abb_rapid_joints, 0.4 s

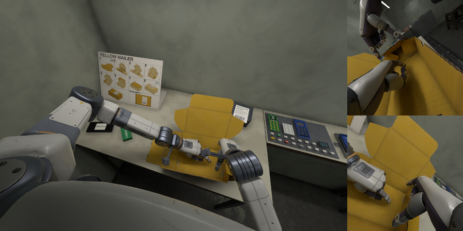R joints -1 15 -33 133 -6 -92 35, 396 -93 965, 0 5 -100, 100 3 0, 72, tips 15 -12 123, 16 106 124, 6 44 75, -10 40 66, -21 39 60. L joints 64 36 -116 101 52 0 5, 395 -11 862, 5 -33 -94, -16 93 -34, 0, tips 32 -77 95, 29 -110 121, 5 -40 64, -10 -38 58, -22 -38 54. Torso joints 829. Head 18 52. Camera 122 23 1533, 58 19 -79, 31 -95 0
T_ROB_R: MoveAbsJ [-0.6,15.1,-32.8,133.5,-6.2,-92.3,34.8], vmax, fine, tool0;
T_ROB_R: g_MoveTo 71.8;
T_ROB_R: Set_thumb [15.1,-12.2,123.0];
T_ROB_R: Set_index [15.6,105.7,123.7];
T_ROB_R: Set_middle [6.1,43.5,74.6];
T_ROB_R: Set_ring [-10.1,40.0,65.8];
T_ROB_R: Set_little [-21.4,39.4,59.6];
T_ROB_L: MoveAbsJ [64.1,35.6,-116.3,100.7,52.0,0.1,4.6], vmax, fine, tool0;
T_ROB_L: g_MoveTo 0.0;
T_ROB_L: Set_thumb [32.2,-77.4,94.9];
T_ROB_L: Set_index [29.0,-109.9,121.5];
T_ROB_L: Set_middle [5.4,-40.0,64.0];
T_ROB_L: Set_ring [-10.0,-38.0,58.4];
T_ROB_L: Set_little [-22.2,-38.0,54.3];
Set_torso [828.5];
Set_head [18.1,52.1];

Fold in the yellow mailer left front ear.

T_ROB_R: MoveAbsJ [3.3,20.5,-26.1,138.4,9.9,-97.3,25.1], vmax, fine, tool0;
T_ROB_R: g_MoveTo 71.6;
T_ROB_R: Set_thumb [14.8,-11.7,123.0];
T_ROB_R: Set_index [15.5,105.6,123.8];
T_ROB_R: Set_middle [6.1,43.5,74.7];
T_ROB_R: Set_ring [-9.8,40.1,65.4];
T_ROB_R: Set_little [-21.1,38.6,58.9];
T_ROB_L: MoveAbsJ [69.0,42.0,-116.7,110.1,52.6,-3.0,5.1], vmax, fine, tool0;
T_ROB_L: Set_thumb [32.2,-77.5,95.0];
T_ROB_L: Set_index [29.1,-109.5,120.8];
T_ROB_L: Set_middle [5.4,-40.0,63.9];
T_ROB_L: Set_ring [-10.0,-38.0,58.3];
T_ROB_L: Set_little [-22.0,-38.0,54.3];
